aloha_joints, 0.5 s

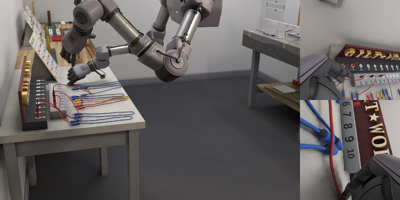R joints 4 30 75 84 -24 -108, 561 -460 14, 67 -30 -68, 60 75 26, 0, tips 12 36 125, 21 57 126, 5 43 73, -11 40 65, -27 38 59. L joints 29 38 112 84 -100 69, 498 250 369, -33 -83 -46, -84 3 55, 96, tips 15 12 123, 26 -105 124, 5 -106 125, -16 -106 122, -40 -102 103. Torso joints 586. Base. Camera 500 1646 648, -17 -93 -34, -98 18 0
[0.511, 0.658, 1.947, 1.466, -1.751, 1.201, 1.00, 0.015, 0.012, 0.123, 0.026, -0.105, 0.124, 0.005, -0.106, 0.125, -0.016, -0.106, 0.122, -0.040, -0.102, 0.103, 0.068, 0.529, 1.307, 1.470, -0.420, -1.876, 0.00, 0.012, 0.036, 0.125, 0.021, 0.057, 0.126, 0.005, 0.043, 0.073, -0.011, 0.040, 0.065, -0.027, 0.038, 0.059, 0.586, 0.000, 0.000, 0.000]

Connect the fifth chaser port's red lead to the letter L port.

[0.511, 0.659, 1.947, 1.467, -1.751, 1.201, 1.00, 0.015, 0.012, 0.123, 0.026, -0.105, 0.124, 0.005, -0.106, 0.125, -0.016, -0.106, 0.122, -0.040, -0.102, 0.103, 0.034, 0.545, 1.401, 1.327, -0.423, -1.700, 0.00, 0.015, 0.043, 0.123, 0.020, 0.049, 0.123, 0.005, 0.044, 0.067, -0.011, 0.040, 0.060, -0.027, 0.038, 0.054, 0.586, 0.000, 0.000, 0.000]
